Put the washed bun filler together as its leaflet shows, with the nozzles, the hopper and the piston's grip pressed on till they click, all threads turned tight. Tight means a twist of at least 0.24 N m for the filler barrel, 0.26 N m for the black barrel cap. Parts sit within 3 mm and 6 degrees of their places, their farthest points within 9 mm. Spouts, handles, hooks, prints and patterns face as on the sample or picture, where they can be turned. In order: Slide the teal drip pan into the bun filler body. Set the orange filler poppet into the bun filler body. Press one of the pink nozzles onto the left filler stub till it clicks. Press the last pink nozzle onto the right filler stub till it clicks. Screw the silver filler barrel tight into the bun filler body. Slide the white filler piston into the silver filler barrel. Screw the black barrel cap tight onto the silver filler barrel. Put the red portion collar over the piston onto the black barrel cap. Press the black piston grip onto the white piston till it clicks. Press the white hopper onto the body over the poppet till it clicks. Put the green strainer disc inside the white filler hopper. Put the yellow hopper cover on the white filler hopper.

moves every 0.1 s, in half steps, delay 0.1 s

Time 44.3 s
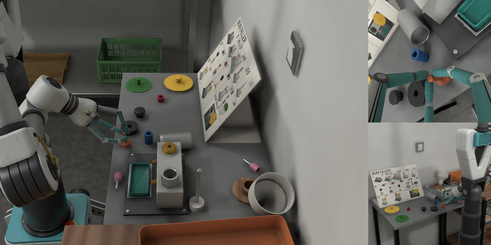C539 R459718502567571523433571477008t500493699i510505699m490505699e425654398

hold
Rm510496497
Ri491496497
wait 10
Rt500504499i490497497m510497497
hold
hold
hold
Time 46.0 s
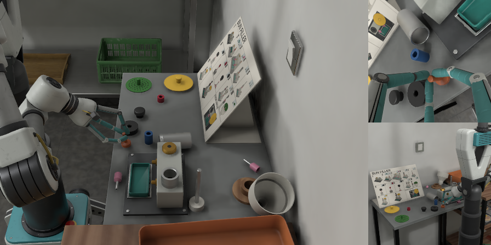C539 R459717502567571523433571477007t500493699i510505699m490505699e425654398

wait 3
R506472500
R518444498e520478486
R551422494
R582418487m511497496
R611424483
R627432478i489497496
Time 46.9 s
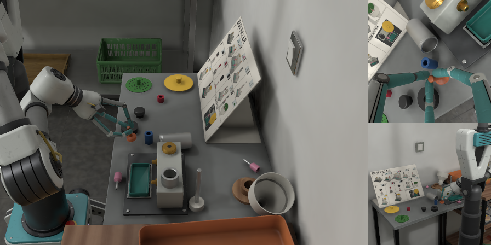C539 R465708501567571523433571477007t500494699i510506699m490506699e429650396

R634438474
R637444471
R637446465i490497497
R637448460
R634450448e516416460
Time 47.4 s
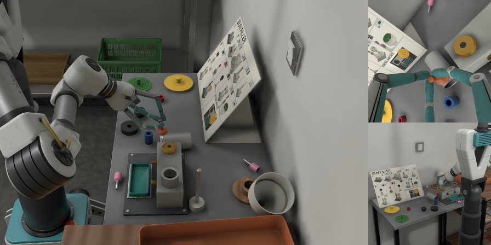C539 R491697496567571523433571477007t500494699i510506699m490506699e436636390

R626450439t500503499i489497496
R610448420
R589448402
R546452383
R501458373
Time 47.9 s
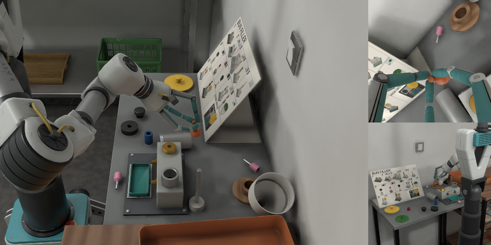C539 R515688483567571523433571477007t500494699i510506699m490506699e437621382

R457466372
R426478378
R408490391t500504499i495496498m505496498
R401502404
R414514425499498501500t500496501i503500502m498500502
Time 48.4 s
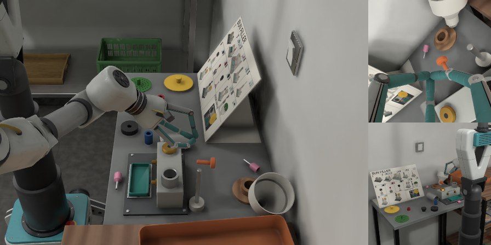C539 R509682458567571523433571477000t500495698i505504698m495504698e416606367

R441514454i502500502
hold
R489504495500500500500
hold
hold
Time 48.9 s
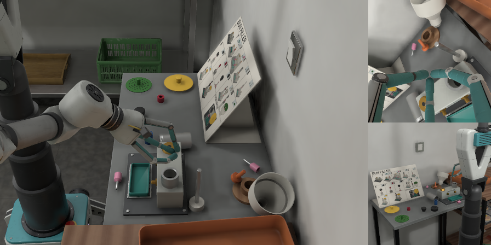C539 R498685448566571524433571476004t500492699i507504700m493505700e404598363

hold
hold
hold
hold
hold
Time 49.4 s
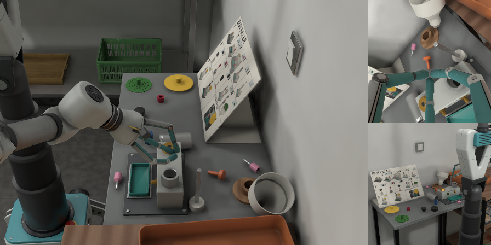C539 R498685448567571524433571477004t500492699i507504700m493505700e404598362

hold
R517498517500508500500t500497500i503502500m497501500
R539502532500518503500t500491500i508505500m492504500
R566516550499534504500t500486500i512507500m488507500
R583532564497548506500t500483500i515508500m485509500
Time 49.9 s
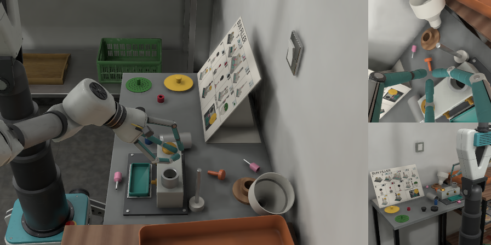C539 R501685450567571520432570480016t500486699i512507700m488507699e407600363

R592548572499560504500t500486500i513507500m487508500
R595558575497566503500
R593566573499570499500m496502500
R592574572497570497500
R582578565498568493500e604606657
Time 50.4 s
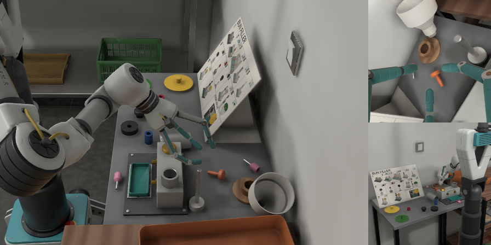C539 R519696461568573493427568508050t500469699i527515700m473516700e435624381

R572580558497562492500
R552574542497548492500
R534562528498532493500
R517542514
R507522507500508497500
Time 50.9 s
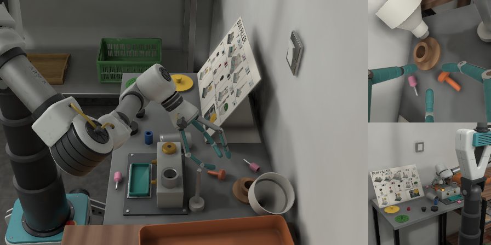C539 R532711468564570468437572531050t500469699i527515700m473516700e451641408

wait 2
R499498501
hold
R499498501
R501510499
R506524497
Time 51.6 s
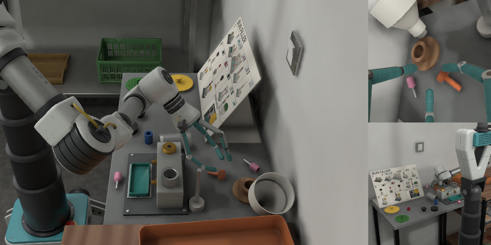C539 R532713469564569467439572532050t500469699i527515700m473516700e451643411

R508538494
R510548496t500502500i497499500m503499500
R510548496i496498499m504498499
R507542496t500505499i492496498m508495498
R506526497t500503500i497498500m503498500
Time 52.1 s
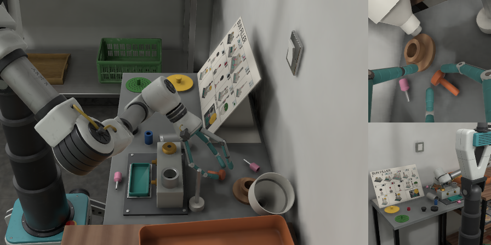C539 R534721467564569467439572532044t500471699i524514699m476514699e450645413

Rt500508501i494496501m506496501
R500502503500498500500t500510501i502501501m498501501
R499500501t500502500i499500500m501500500
Rt500500498i495498498m506498498
Rt500500498i491496497m509496497
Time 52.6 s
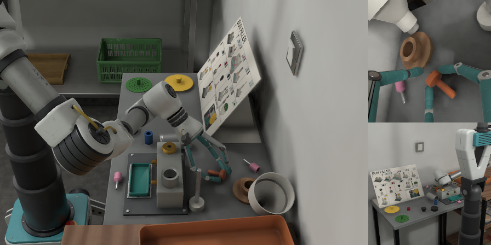C539 R535723467564569467438572532034t500479699i521512699m478511699e450646414

hold
Rt500504500i490496498m509496498
hold
Rt500502500
hold
hold
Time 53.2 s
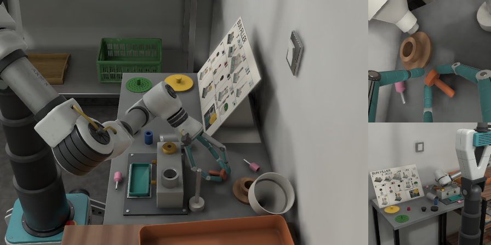C539 R535723467564569467438572532027t500483698i520508699m480508699e450646413

hold
hold
R497496500
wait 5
R507486510500506500500
R519478518500510500500
R533478529500514500500
R542488535500516500500
R540502533499516499500
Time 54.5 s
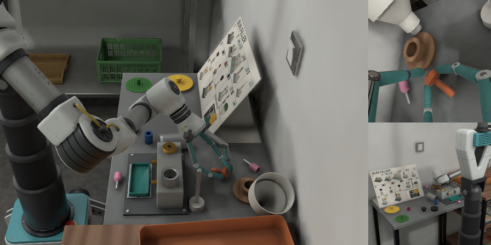C539 R537721468563569465440572534027t500483698i520508699m480508699e452646417

R533514529500516500500
R520514519
hold
hold
hold
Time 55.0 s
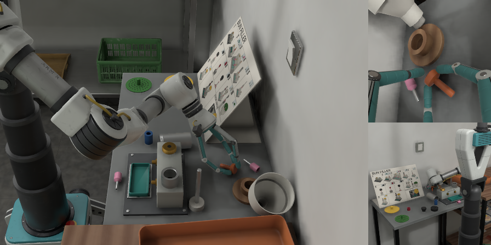C539 R543723473559569459443572539027t500483698i520508699m480508699e456648427

hold
R499498501
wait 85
R499500501
R499502501
Rt500497501i494500499m506500499
Rt500493501i500503500m501503500
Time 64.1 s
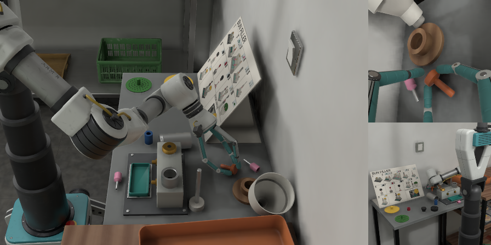C539 R544724473559569459443572539027t500483698i520508699m480508699e456649428

Rt500490502i504505501m497505501
Ri504505500m497505500
Ri504505500m497505500
Rt500499500i501502500m498502500
hold
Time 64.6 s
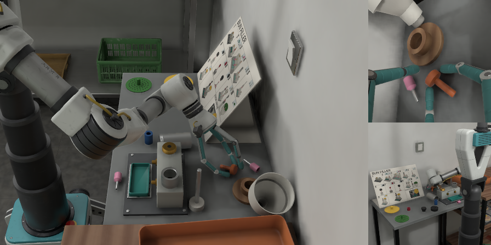C539 R544724473559569459443572539043t500473700i524514699m476514699e456649428

Ri499499500
hold
Rm501500500
hold
R497496503499500499500
R493488504496500496500
R485478510496500493500
R475474517493500490500
R466476523491498489500t500503500i498499500m502498500
R462488525491498489500t500506500i496498500m504497500
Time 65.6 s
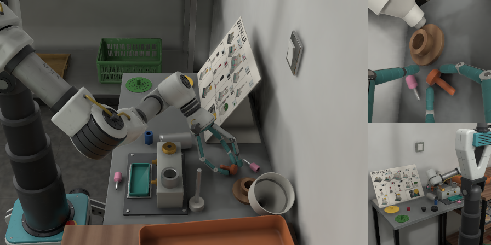C539 R542722474561567458445574538042t500473700i524514699m477514699e455649428

R462496525493498490500i496498500
R473500519496500493500t500505500i496498500m504498500
R483500512t500502500i499499500m501499500
Rt500506498i493496498m507496498
R496498501499500499500t500501500i499499500m502499500
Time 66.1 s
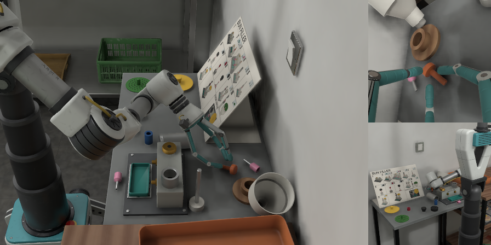C539 R537720477565562456449579534030t500480700i519511699m481511699e454652430

Rt500503499i497498499m503498499
Rt500498501i502501501m498501501
R499500501
R497512500500496500500
R496524501500494500500t500502500i499499500m501499500
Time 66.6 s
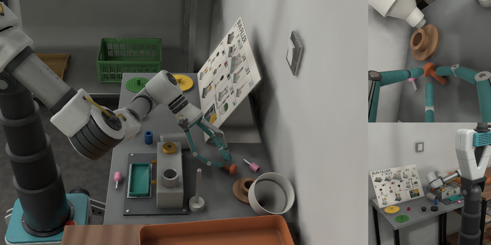C539 R537720477566561455449579534025t500482699i517510699m484509699e454652430

R494532500501494499500i498498499m503499499
R497532500t500506498i493496498m507496498
R497522500t500504500i497499500m503498500
R499512501t500504500i498499501m502499501
Ri499499502m501499502e504494499
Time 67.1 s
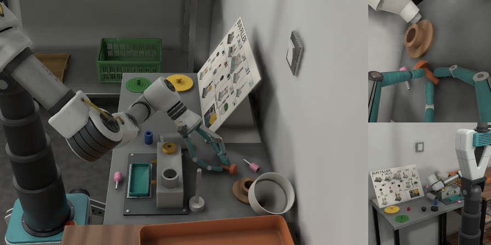C539 R536726477567561458449579533015t500486698i512507698m488507698e452653430

Rt500504501i497498501m503499501
Ri496498500m504498500
R499498501499500501500t500501500i498499499m502499499
Rt500504498i493496497m507496497
Rt500506497i490495496m509495496
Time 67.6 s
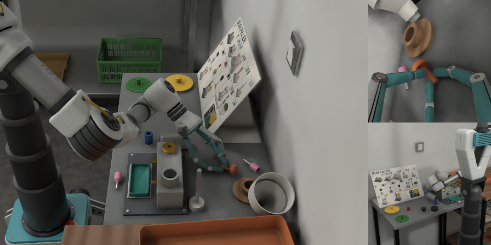C539 R536726477567561458449579533012t500489700i511506700m489506700e453652430

Rt500507497m510495496
hold
hold
R499468501
R496438499504500501500
R487410487521500507500i490495497
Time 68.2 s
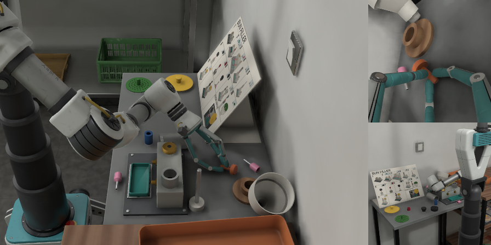C539 R536726477567561457448579532009t500491698i511505699m490505699e453652430

R476400474543502513500t500503500m510496497
R465400458563504519500i490496497
R458406448575508526500t500503499
R452416443581510531500
R450422440581512537500i489497496
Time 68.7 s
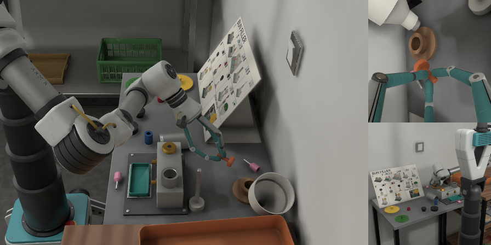C539 R532710473560576475443562553008t500492699i510505699m490505699e449644410

R447428440580514541500m511497497
R447432440579516545500
R445438439576516551500i490497497
R445442439573516557500
R447446437570516560500
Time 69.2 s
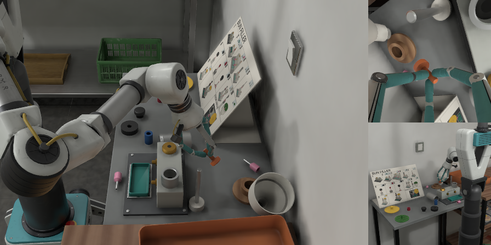C539 R520699464536592517440509579008t500492698i510505699m490505700e434627383

R445450436566516564500m511498496
R444454437563516567500
R444458437559514571500
R442466442555512573500i489498496
R444476446549508570500
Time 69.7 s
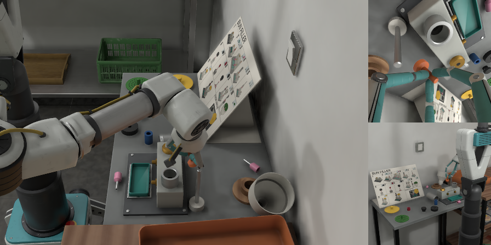C539 R508690453502584554458452577008t500492698i511505700m491505700e425614372

R450494454538504556500
R457510464526502539500t500502499
R470514479515500522500t500502500
hold
hold
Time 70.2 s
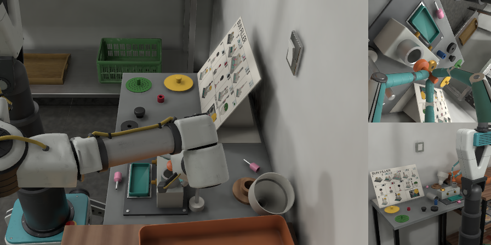C539 R497688445478565573483424562008t500492698i510506699m490506700e426615373

hold
hold
hold
R497502503491500497500t500501499e500490497
R496508504484500493500
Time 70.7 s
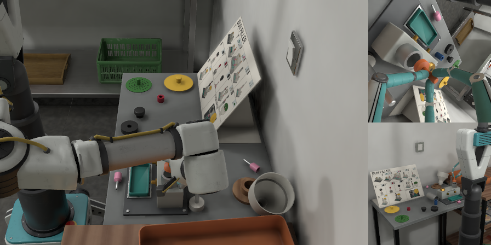C539 R496689444477564574484423562008t500492699i510506699m490506700e426616374

R496512504483500492500
R496516504484500493500i489498496
R496518504
R499520504494500497500t500501500
R497520506491500497500
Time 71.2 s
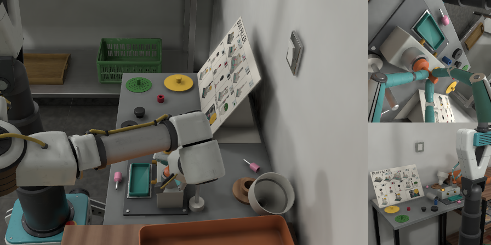C539 R496692444479571567481430568008t500491698i510506699m490505700e426614373

R497520506487500496500
R496516507477500492500
R496510507469500489500
R496504507462500488500
R496500510460500487500t500504499i491495497m509495497
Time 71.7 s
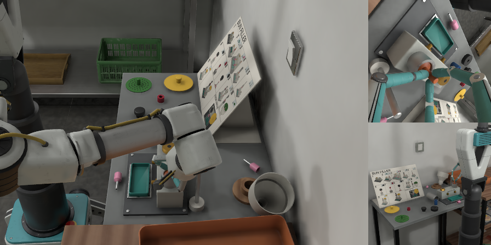C539 R496697444482580558478439577008t500492698i510506699m490505700e425614373

R496500510459500488500
R496498510460500487500
R495498511459500488500
R495498511459500485500i490497497
R496500513457500487500m510497496
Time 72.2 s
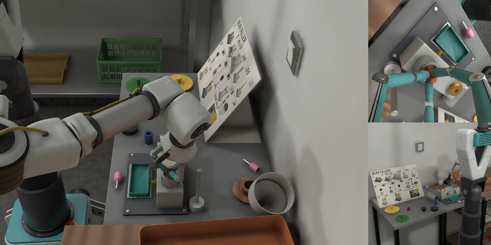C539 R496698444489593534474464590007t500493698i510504699m490504700e426613373

R496502513459500485500
R496504513462500488500
R496508510466502489500
R496506507474500492500
hold
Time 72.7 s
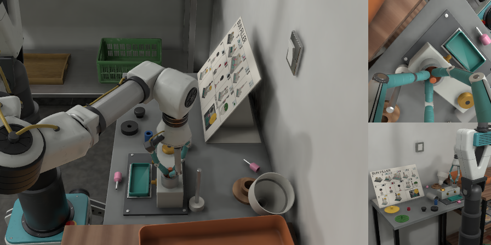C539 R496700445497600509473490596006t500494698i510505699m490504699e431616376

R499500501494500497500
hold
Ri490498497m510498497
hold
Ri492498498m508498498
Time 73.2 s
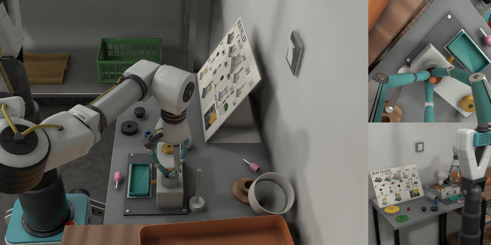C539 R496700445498600505472494596006t500494698i510505699m490504699e432618377

Rt500500499i497499499m503499499
R499498501500498500500t500499500i501500500m499500500
Rt500498500
Rt500497501i501501500m498501500
R497498503t500497501i502501500m498501500
R497494503t500493501i505503500m495503500
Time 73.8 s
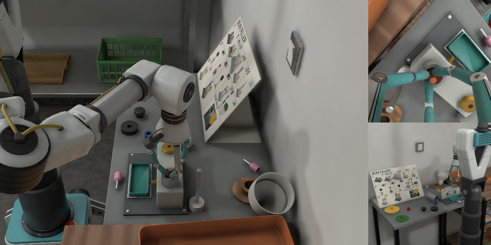C539 R496700444498600506472494596011t500492698i512506700m488505700e432618377

R494470503t500490501i505504500m495504500
R487448504500502500500t500488501i503503500
R456450513504500496500t500493501
R418472524508498494500t500498501
R387508533514496491500t500501500
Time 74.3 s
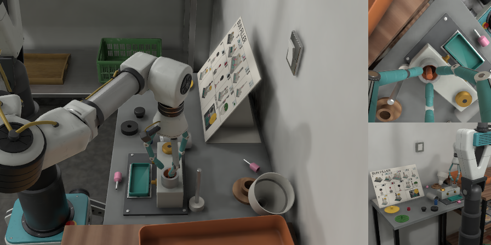C539 R493694445499600506472494596027t500480699i517509700m483509700e431616376

R375538537517496491500
R373562539518496490500
R376572539518494490500
R382578539518494490500
R392576537517494491500t500497500i502502500m498502500
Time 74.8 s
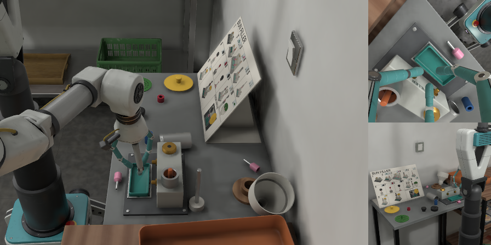C539 R471703453505598517469486594026t500481699i517509700m483509700e417612369

R413570533514496491500t500493500i505503500m495504500
R435560527i505503500m495503500
R461540518506498497500e489500497
R479522510e494496497
hold
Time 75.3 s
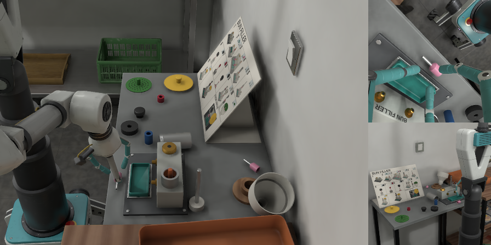C539 R457716458509597524466480592039t500474699i522513700m478513700e409614367

hold
R496500501
hold
R499502501
R500518506
R503538511t500502500i499499500m501499500
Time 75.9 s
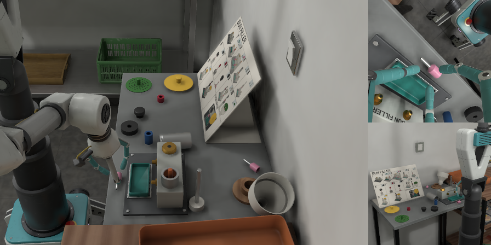C539 R457716458509597524465480592039t500474699i522513700m478513700e409613367

R504552515499502499500t500504499i494496498m506497498
R505554518t500502500i497499500m502499500
R502538513t500506500i494497500m506497500
Rt500510501i492495501m508495501
R499506504t500511500i491494500m510494500
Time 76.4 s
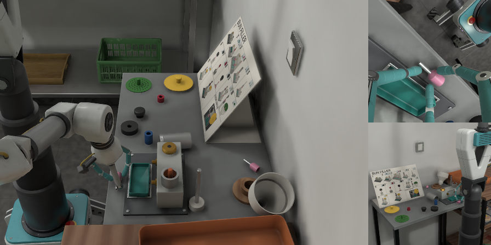C539 R458725460510597524466481592028t500479699i517510700m483510699e410620369

Rt500505500i500500499m501500500
R499502501500498500500i496498498m503499499
Rt500507497i489494496m510495496
Rt500512496i483490494m516491494
R499500501500500500500t500514494i479488492m520489492
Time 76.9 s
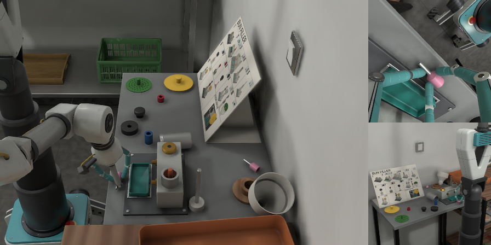C539 R458726461510597524465480592020t500486699i516509700m485507700e411621370

R499500501t500513496
hold
hold
R499476501500508500500t500508497
R500454506499522501500
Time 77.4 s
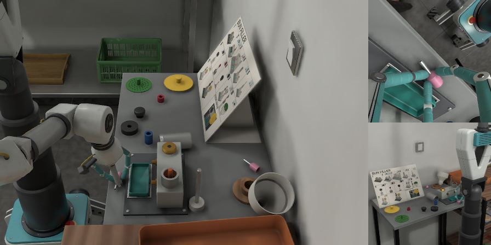C539 R458726461510597524466480592015t500491697i515509699m486504699e411621370

R506438511499552504500
R512438520497582506500m518495494
R522446527500604506500
R530454535501616504500
R537466539504622501500e523576542
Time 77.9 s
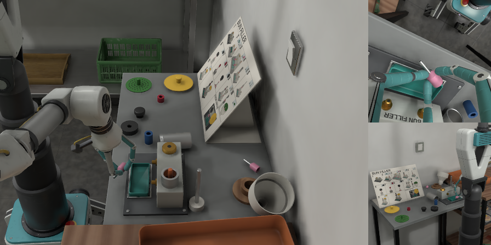C539 R461716463516597518508481598014t500491697i516508699m486503699e411622370

R542478543507624498500e526588553
R543494539507620496500
R542508535510612493500
R533518526510594493500
R523526519507572493500
